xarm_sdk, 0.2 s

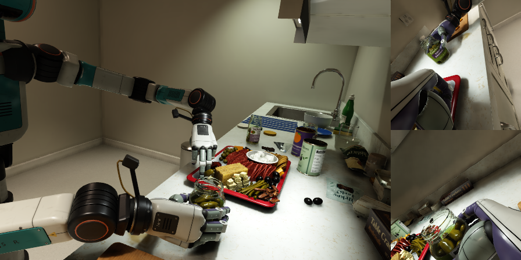R 693 68 968, 17 95 -26, 98 -17 0, 70, tips 15 2 123, 21 87 122, 4 87 123, -13 87 119, -28 81 107. L 569 284 934, 2 -3 -100, -50 86 -4, 68, tips 15 10 122, 19 -31 73, 6 -115 121, -12 -91 120, -17 -29 64. Camera 829 -352 1258, -38 88 -28, 91 42 9
right.set_servo_cartesian([692.8, 68.2, 967.5, 180.0, -74.7, 80.0])
right.set_gripper_position(641)
right.move_thumb(14.9, 1.7, 122.8)
right.move_index(21.0, 86.8, 122.3)
right.move_middle(3.8, 87.0, 123.2)
right.move_ring(-12.6, 87.2, 119.3)
right.move_little(-27.8, 81.3, 106.5)
left.set_servo_cartesian([569.3, 283.6, 934.4, -177.9, 0.0, -149.7])
left.set_gripper_position(623)
left.move_thumb(15.0, 9.9, 122.0)
left.move_index(19.2, -31.4, 73.5)
left.move_middle(5.6, -115.1, 120.5)
left.move_ring(-12.3, -91.1, 119.7)
left.move_little(-17.1, -29.0, 64.0)

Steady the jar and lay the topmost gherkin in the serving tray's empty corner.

right.set_servo_cartesian([692.7, 68.1, 967.9, 179.7, -74.8, 80.3])
right.set_gripper_position(501)
right.move_thumb(14.8, 6.3, 122.5)
right.move_index(21.1, 80.1, 123.0)
right.move_middle(4.1, 84.6, 123.0)
right.move_ring(-12.4, 85.7, 119.6)
right.move_little(-27.6, 81.0, 106.8)
left.set_servo_cartesian([569.2, 283.1, 934.5, -178.0, 0.0, -149.8])
left.set_gripper_position(643)
left.move_thumb(15.0, 9.7, 122.0)
left.move_index(19.1, -31.4, 73.4)
left.move_middle(5.6, -120.1, 118.5)
left.move_ring(-11.3, -93.1, 118.7)
